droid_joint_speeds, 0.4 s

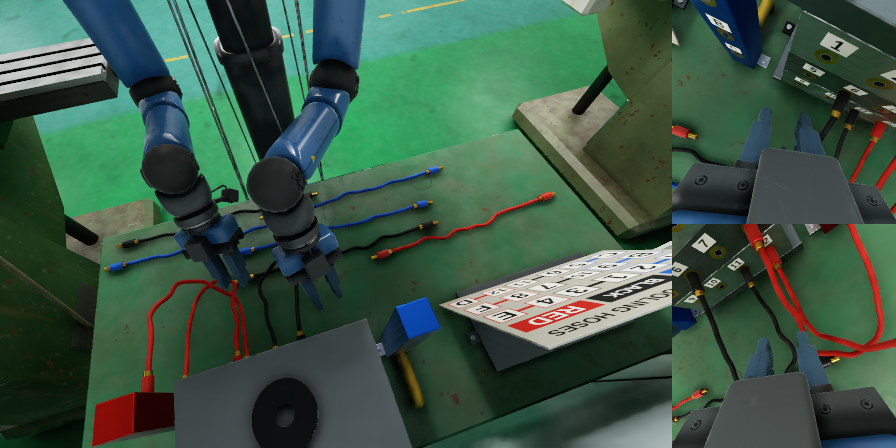R joints -11 -9 118 -1 -76 30, 485 -138 136, 53 9 -84, -25 -93 -26, 30. L joints -30 15 93 -21 -86 44, 570 19 151, 48 13 -87, 27 -96 1, 29. Torso joints 806. Base. Camera 727 11 667, -49 11 -87, 28 96 -4

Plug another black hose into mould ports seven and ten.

[-0.54, -0.11, 0.02, -0.67, -0.11, 1.23, 0.62, 0.13, -0.25, 0.19, -0.19, -0.17, 0.53, 0.69, 0.000, 0.000, 0.000, 0.000]
